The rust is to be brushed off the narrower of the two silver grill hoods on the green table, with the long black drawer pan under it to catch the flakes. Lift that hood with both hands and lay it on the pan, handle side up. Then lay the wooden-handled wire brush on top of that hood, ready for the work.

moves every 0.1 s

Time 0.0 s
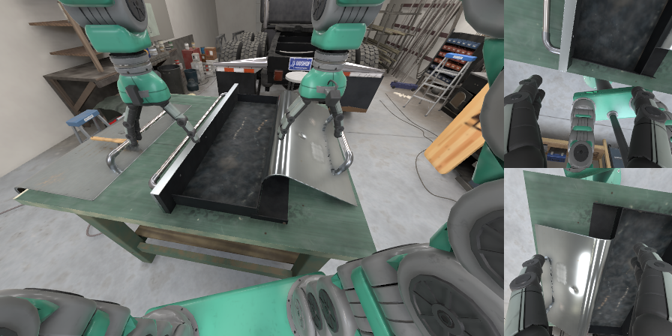C544 R537559343500600500400500500126t500425646i512574647m488574647e546493281 L446559337500600500600500500126t500575645i512426647m488426647e444494275

Lt500499500i500501500m500501500
R504502506501500500500t500506500i500494500m500494500 L503502500501499499500t500494500i500506500m500506500
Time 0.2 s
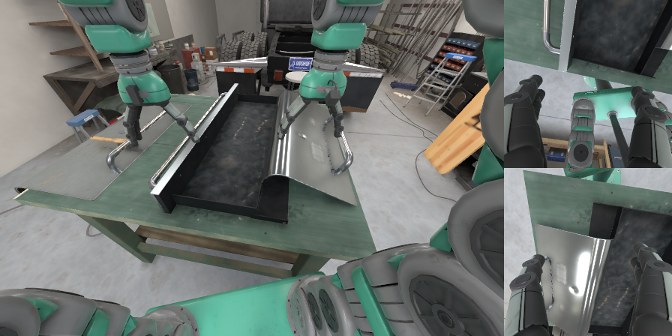C544 R537559343500600500400500500126t500425646i512574647m488574647e546493281 L446559337500600500600500500126t500575646i512427647m488427647e444494275

R511505516502500499500t500512500i500489500m500489500 L509506500501497497500t500488500i500512500m500512500
R518509527503501499500i500489500m500489500 L515509499502494495500t500488500i500512500m500512500
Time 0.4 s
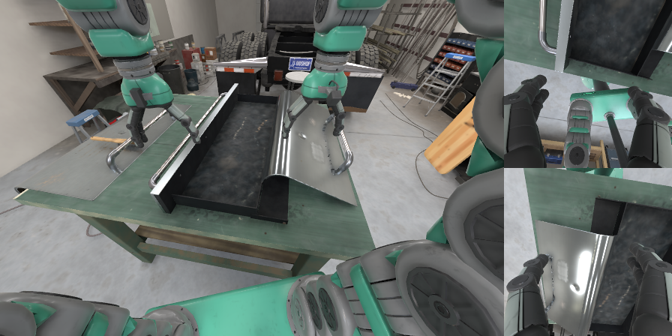C544 R540560348501600502400501500115t500433646i512566647m488566647e546493283 L448561337503600501600497503115t500567646i512435647m488435647e444494274

R524511535504502499500t500510499i500489499m500489499 L519512500503493493500t500490500i500511500m500511500
R527512540506501499500t500507500i500489500m500489500 L523514501504492492500t500493500i500511500m500511500
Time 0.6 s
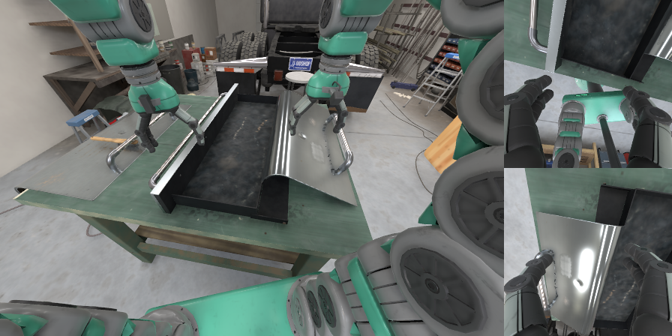C544 R546562356501600505400501501104t500439646i512559647m488559647e549494288 L453563338508600504599492509103t500561646i512441647m488441647e444495272

R529513543506501498500t500506500i500489500m500489500 L525516500504491491500t500495500i500511500m500511500
R529514543506502498500t500505500i500489500m500489500 L526516500504490491500t500495500i500511500m500511500
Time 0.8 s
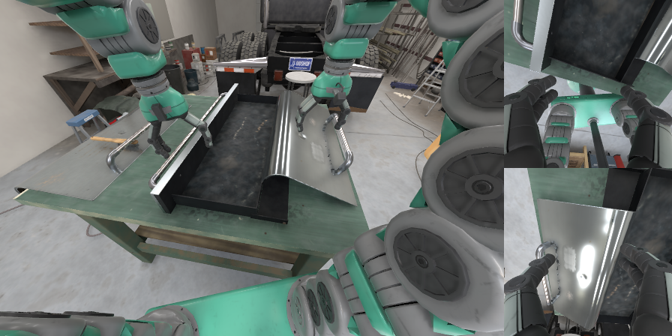C544 R552565365502600508400502502094t500442646i512553647m488553647e552496294 L459567338514599507598485515093t500558646i512448647m488448647e444496270

R529514544507502498500t500506500i500496500m500496500 L526516500505490491500t500494500i500511500m500511500
R530514543507501498500t500507500i500496500m500496500 L527516500505490490500t500493500i500511500m500511500
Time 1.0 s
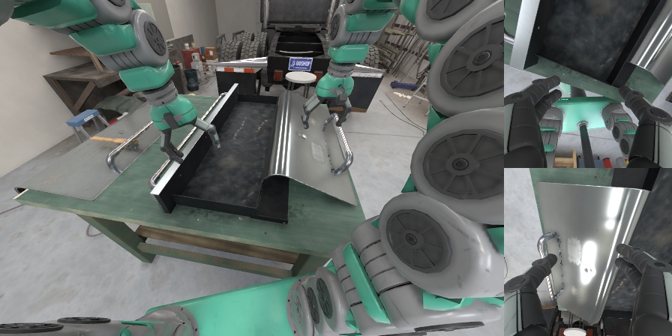C544 R558568374503599512400503504087t500445646i512549647m488549647e554497301 L464570338519597512595478522084t500555646i512454647m488454647e444497268

R530514545507501498500t500508500i500497500m500497500 L527516500505490490500t500492500i500510500m500510500
R529513544507501498500t500503501i500494500m500494500 L526517499504490491500t500491500i500505500m500505500
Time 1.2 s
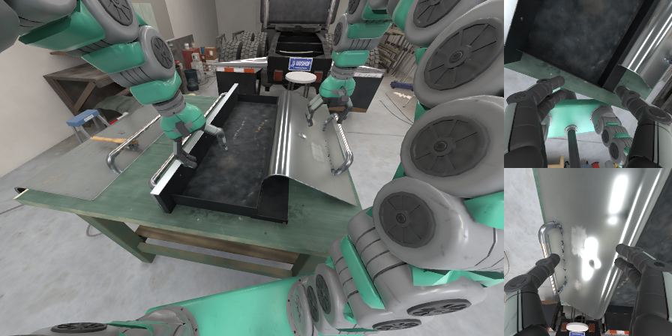C544 R564571383504599516400504505081t500450646i512548647m488548647e558500308 L470574338525595517592471528073t500550646i512459647m488459647e445498265

R529512544507501498500t500499500i500498500m500498500 L526516500505490491500t500491500i500503500m500503500
R529513544507502498500t500502500 L526516500505490490500t500491500
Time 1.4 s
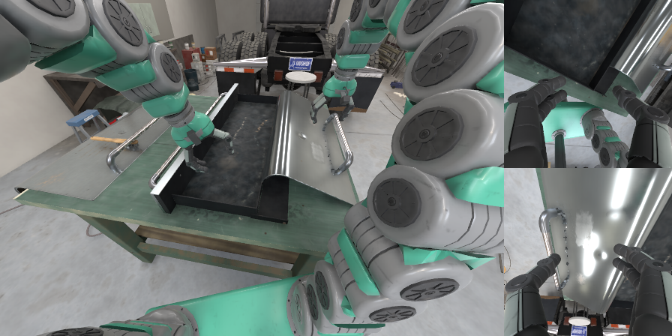C544 R570574393505598520400504505079t500449646i512545647m488545647e561502314 L476577338530593522587464533067t500545646i512460647m488460647e446500262

R530514544507502498500t500508500i500494500m500494500 L527516500505490490500t500500499i500504500m500504500e500509488
R529514544507501498500t500516499i500488499m500488499 L527518499504490491500t500492499i500510499m500510499e501509489
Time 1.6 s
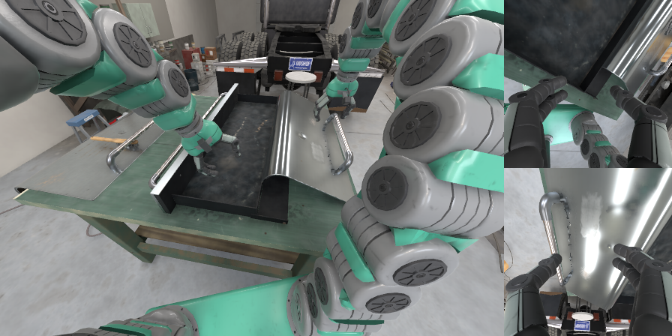C544 R577577402507597524400505507073t500454646i512544647m488544647e564505321 L482581338535590527582457538064t500543646i512462647m488462647e447502260

R529514544507501498500t500501500i500499500m500499500 L527517499504490491500t500499500i500501500m500501500
R529513544507502498500t500496499i500505500m500505500 L527517499504490490500t500491499i500504499m500504499
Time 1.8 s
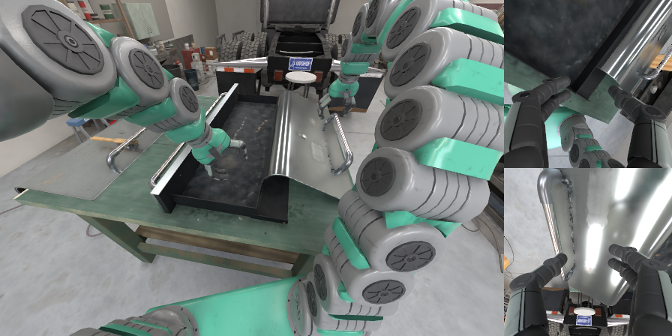C544 R583579411508596528400506508064t500458646i512539647m488539647e567508328 L488585338538587532576451543057t500539645i512466647m488466647e447504258

R530513544507502498500 L527515500505490490500t500501500i500495500m500495500
R529514545507501498500 L527517500505491491500t500501500
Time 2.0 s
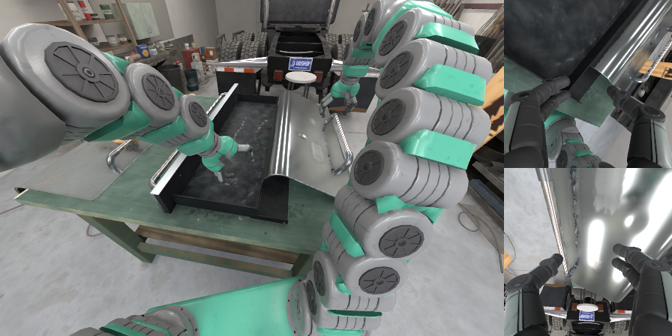C544 R589582420509595531401506509075t500453645i512545647m488545647e570513335 L494588339542583538568444547056t500538645i512465646m488465646e448506256

R529512544507501498500t500499500 L528517501505491491500
R529514544507501498500 L528519501504490491500t500501500
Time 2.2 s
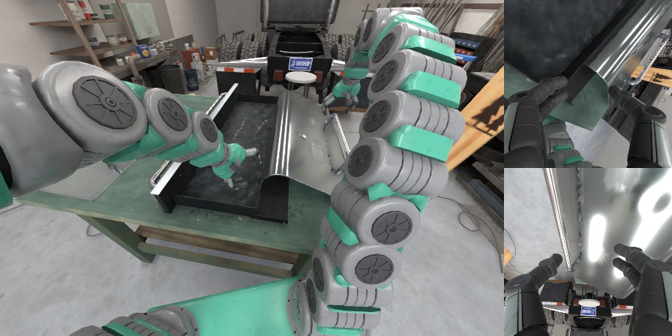C544 R595585430510593535401507510076t500453645i512546647m488546647e573517342 L500592339544578543561438549060t500539645i512462646m488462646e449508255

R529515543507502498500 L527518502505490491500
R528518543506502498500 L526520503505492492500
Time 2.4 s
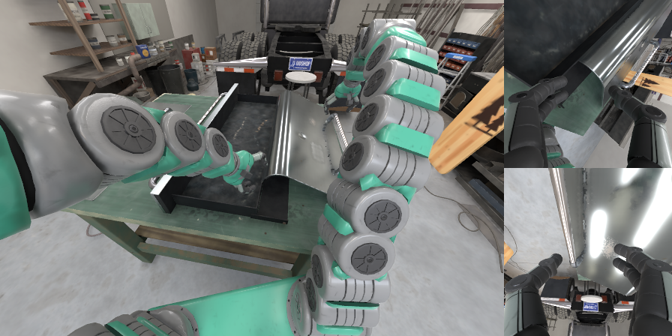C544 R600588436511592537401507512076t500453645i512546647m488546647e576523349 L504595339545575548556434551061t500539645i512462646m488462646e450511256

R525521541506501498500 L525519504504493493500
R520524536505501498500 L522519506503494494500
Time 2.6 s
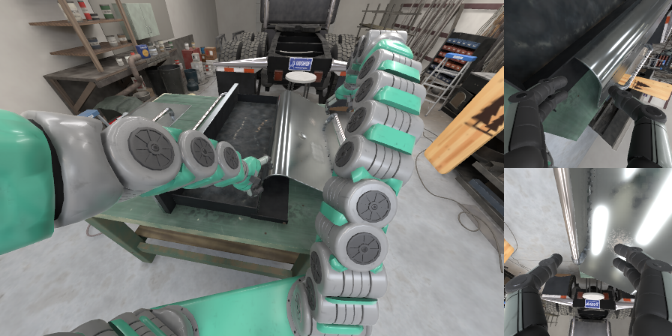C544 R606593447513590541401508513076t500453645i512546647m488546647e578529357 L510600341547571553548429552061t500539645i512462646m488462646e451513259

R515528530504501499500 L518518509503496495500
R510528523 L514516510503498497500
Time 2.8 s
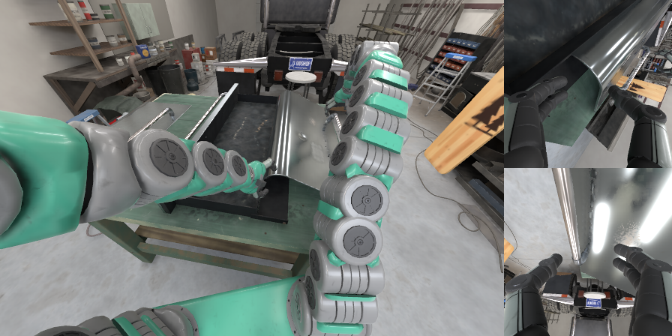C544 R609599453513590542401508514076t500453645i512546647m488546647e579535362 L514603343548568555544427552061t500539645i512462646m488462646e452515264

R507526516 L511514510503499498500
R504524512 L508512509
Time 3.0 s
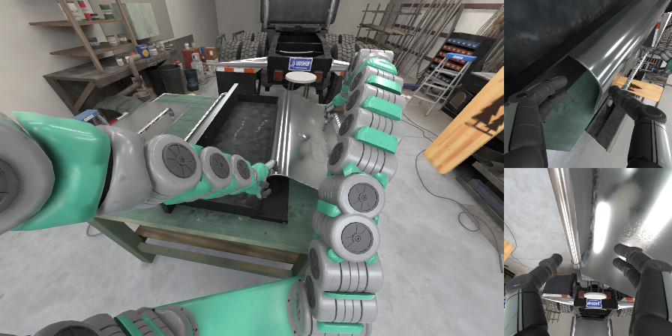C544 R611605456513589543401508514076t500453645i512546647m488546647e580539365 L516606345548567557543425550061t500539645i512462646m488462646e452517269

R502519510 L506510507501500499500
R501511507 L504507504501500499500
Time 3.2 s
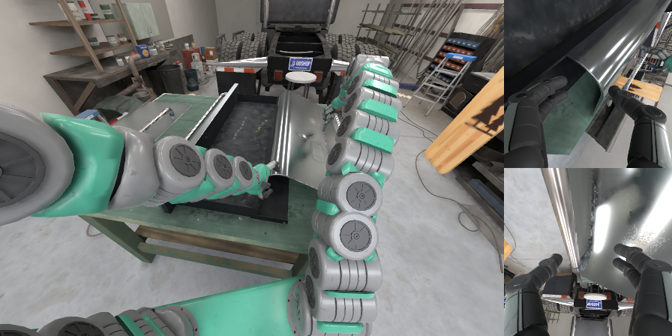C544 R611609458513589543401508514076t500453645i512546647m488546647e581542368 L517608346549566557543425550061t500539645i512462646m488462646e451518273

hold
R500500500
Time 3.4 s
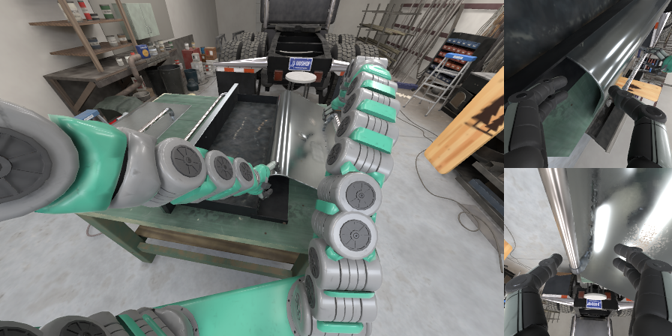C544 R611609458513589543401508514076t500453645i512546647m488546647e581543368 L517609347549566557543425550061t500539645i512462646m488462646e451519274

hold
Lt500503500i500501500m500501500
Lt500515500i500511501m500511501
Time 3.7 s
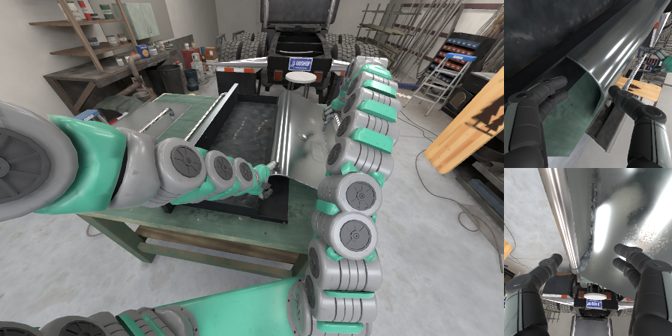C544 R611609458513589543401508514076t500453645i512546647m488546647e581543368 L517608346549566557543424550061t500540645i512462646m488462646e451519274

Lt500507501i500510501m500510501
Lt500512500i500510501m500510501
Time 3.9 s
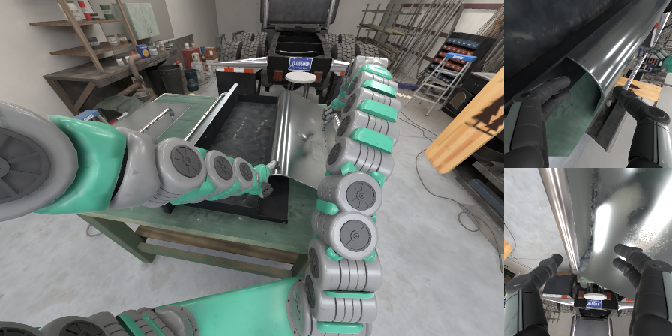C544 R611609458513589543401508514076t500453645i512546647m488546647e581543368 L517608346549566557543424550063t500549646i512468647m488468647e451519274

Lt500512499i500511500m500511500
Lt500512499i500511500m500511500
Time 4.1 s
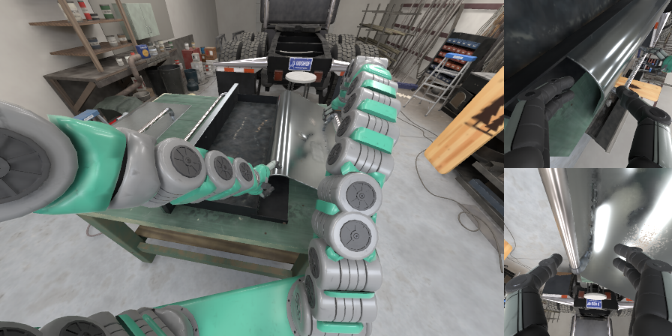C544 R611609458513589543401508514076t500453645i512546647m488546647e581543368 L517608346549566557543424550063t500553646i512473647m488473647e451519274

Lt500510499i500511499m500511499
Lt500507500i500509499m500509499
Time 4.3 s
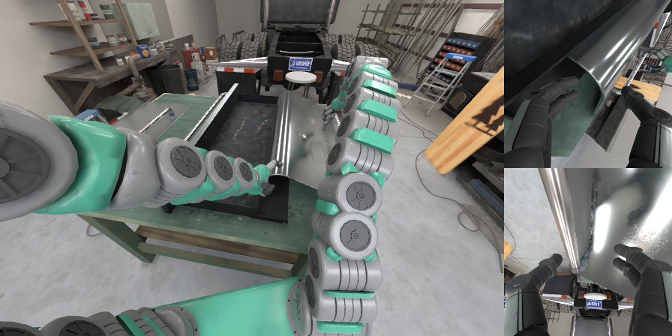C544 R611609458513589543401508514076t500453645i512546647m488546647e581543368 L517608346549566557543424550063t500560645i512480647m488480647e451519274

Lt500507500
Lt500506500i500503500m500503500
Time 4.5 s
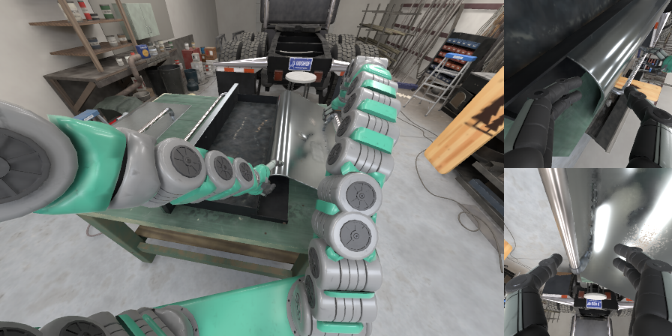C544 R611609458513589543401508514076t500453645i512546647m488546647e581543368 L517608346549566557543425550063t500565645i512484647m488484647e451519274

Lt500507499
Lt500507499
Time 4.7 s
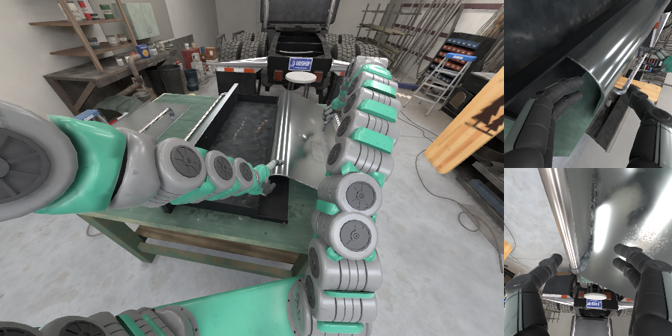C544 R611609458513589543401508514076t500453645i512546647m488546647e581543368 L517608346549566557543424550066t500568645i512485647m488485647e451519274

Lt500507499
Lt500507499
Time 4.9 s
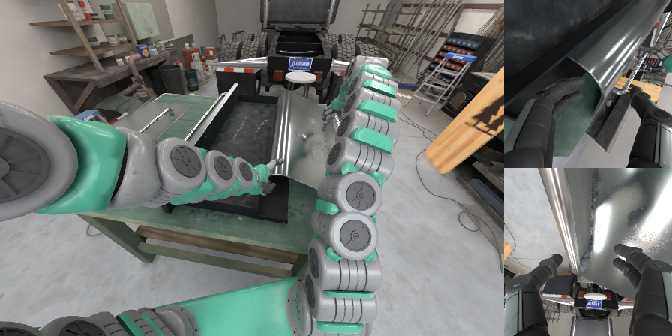C544 R611609458513589543401508514076t500453645i512546647m488546647e581543368 L517608346549566557543424550071t500573644i512485647m488485647e451519274

L503502503501500499500t500507498
L506504507502500499500t500507498
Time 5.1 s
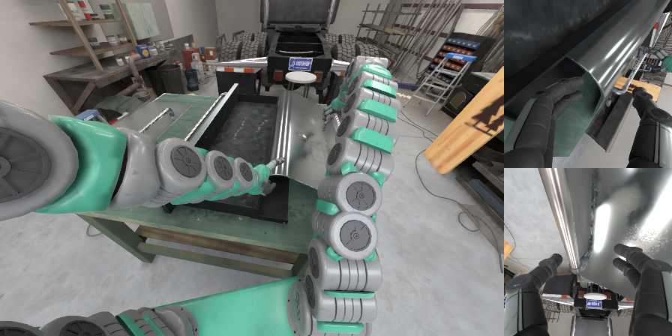C544 R611609458513589543401508514076t500453645i512546647m488546647e581543368 L518609347549565558542424549075t500577643i512485647m488485647e451520275

L507505510502500498500t500508497e506505512
L510504513503500497500t500507497
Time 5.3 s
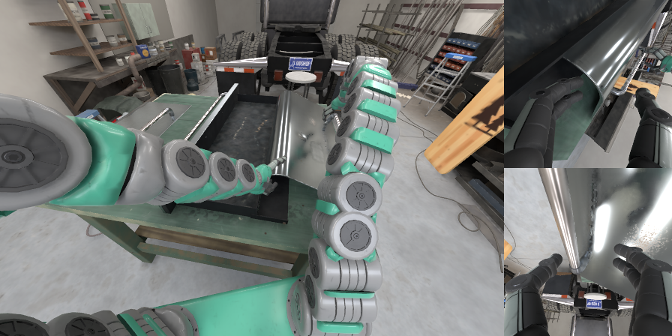C544 R611609458514589543401508514076t500453645i512546647m488546647e581543368 L519610349550564559541423548079t500582642i512485647m488485647e451521278

L514503516504500496500t500508496
L515502516505500496500t500508496
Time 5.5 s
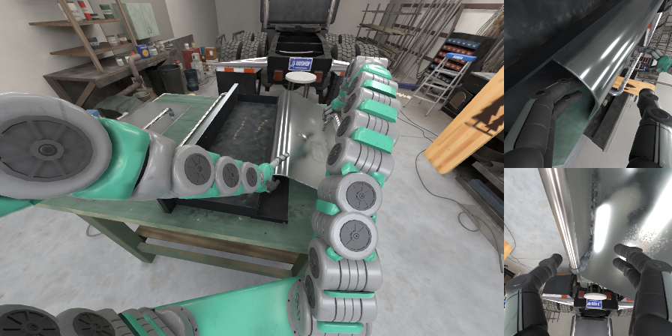C544 R611609458514589543401508514076t500453645i512546647m488546647e581543368 L522610352552561560539421546083t500586640i512485647m488485647e453523282

L513499514505500496500t500507496
L509493510505500496500t500507495
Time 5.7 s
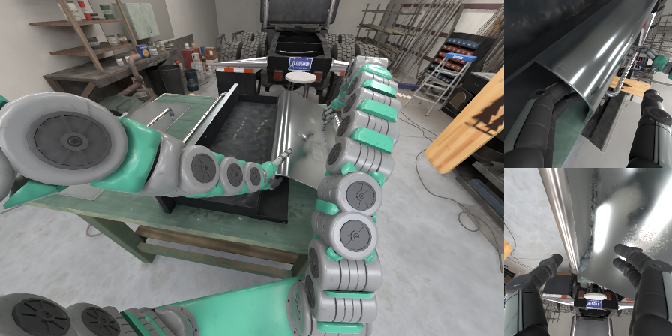C544 R611609458514589543401508514076t500453645i512546647m488546647e581543368 L525610356553557562537418543089t500591637i512485647m488485647e453525286

L505488505504500497500
L500485503503500498500
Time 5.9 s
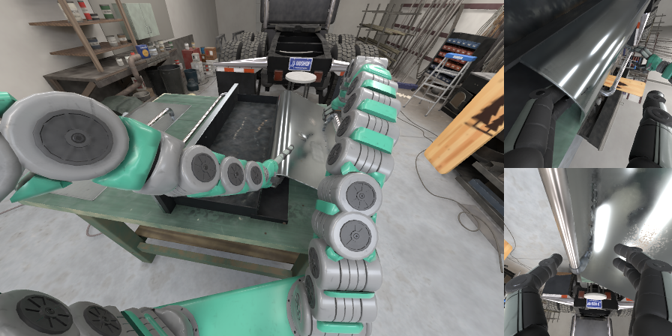C544 R611609458513589543401508514076t500453645i512546647m488546647e581543368 L527608357555554564535416541092t500594635i512485647m488485647e452525287

L497486502502500498500t500502498
L493489505502501498500
